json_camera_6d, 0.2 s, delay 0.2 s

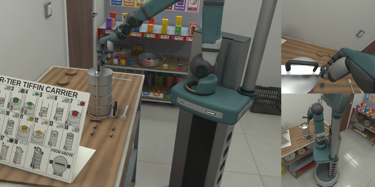R -169 -153 1348, -21 95 25, -82 -31 49, 11, tips 20 27 125, 15 62 126, 7 44 66. Base. Camera 1620, 6 -89 -45
{"arm": {"position": [-0.169, -0.153, 1.348], "rotation": [-0.539, 0.102, -0.836, -0.816, -0.307, 0.489], "gripper": 0.011, "thumb": [0.020, 0.027, 0.125], "index": [0.015, 0.062, 0.126], "middle": [0.007, 0.044, 0.066]}, "base": [0.000, 0.000, 0.000]}

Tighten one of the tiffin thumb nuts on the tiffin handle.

{"arm": {"position": [-0.171, -0.152, 1.345], "rotation": [-0.345, 0.336, -0.876, -0.935, -0.207, 0.289], "gripper": 0.000, "thumb": [0.019, 0.033, 0.123], "index": [0.016, 0.056, 0.124], "middle": [0.007, 0.045, 0.065]}, "base": [0.000, 0.000, 0.000]}
